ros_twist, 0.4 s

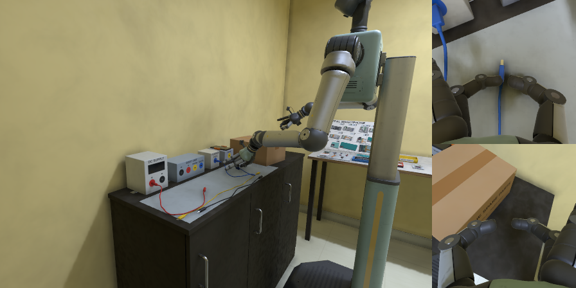R 493 -303 1062, 75 25 -61, 46 -86 21, 21, tips 0 -20 129, 23 102 129, 0 18 131, -23 103 129. L 553 152 876, 58 -13 -80, -39 -91 -13, 7, tips 0 15 129, 23 -102 130, 0 -10 129, -23 -103 129. Base. Camera -95 1273 1270, 58 -79 -20, -81 -59 1

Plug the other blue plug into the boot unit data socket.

right_twist: {linear: {x: 0.000, y: 0.000, z: 0.000}, angular: {x: 0.00, y: 0.00, z: 0.00}}
right_gripper: {position: 0.022}
right_thumb: {thumb_x: 0.000, thumb_y: 0.000, thumb_z: 0.000}
right_index: {index_x: 0.000, index_y: 0.000, index_z: 0.000}
right_middle: {middle_x: 0.000, middle_y: 0.000, middle_z: 0.000}
right_ring: {ring_x: 0.000, ring_y: 0.000, ring_z: 0.000}
left_twist: {linear: {x: 0.006, y: 0.011, z: 0.012}, angular: {x: 0.00, y: 0.00, z: 0.00}}
left_gripper: {position: 0.014}
left_thumb: {thumb_x: 0.000, thumb_y: 0.000, thumb_z: 0.000}
left_index: {index_x: 0.000, index_y: 0.000, index_z: 0.000}
left_middle: {middle_x: 0.000, middle_y: -0.006, middle_z: 0.003}
left_ring: {ring_x: 0.000, ring_y: 0.000, ring_z: 0.000}
cmd_vel: {linear: {x: 0.000, y: 0.000}, angular: {z: 0.000}}
